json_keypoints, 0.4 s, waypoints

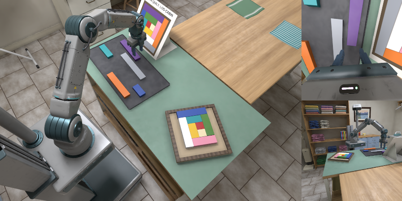R 650 197 87, 0 0 -100, 100 -2 0, 48. Base. Camera 64 -461 973, 38 35 -86, 69 -73 1
{"arm": {"points": [649.8, 196.8, 207.1, 615.9, 197.6, 87.1, 683.5, 196.0, 87.0]}, "base": [0.0, 0.0, 0.000]}

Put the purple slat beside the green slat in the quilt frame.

{"arm": {"points": [666.3, 309.5, 183.8, 633.7, 317.0, 63.7, 699.8, 302.8, 63.9]}}
